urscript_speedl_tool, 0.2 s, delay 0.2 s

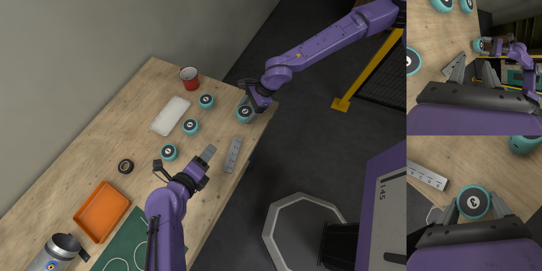R 53 643 414, -48 87 -14, -25 1 97, 70. L -83 530 210, 39 48 79, 58 -79 20, 40. Camera 691, -16 88 45, 98 18 0

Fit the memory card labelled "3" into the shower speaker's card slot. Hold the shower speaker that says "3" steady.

speedl(in_tool([-0.004, -0.002, 0.007, -0.02, 0.01, -0.03]), a=5) # right
rq_move(94) # right
speedl(in_tool([0.000, 0.000, 0.000, 0.00, 0.00, 0.00]), a=5) # left
rq_move(146) # left
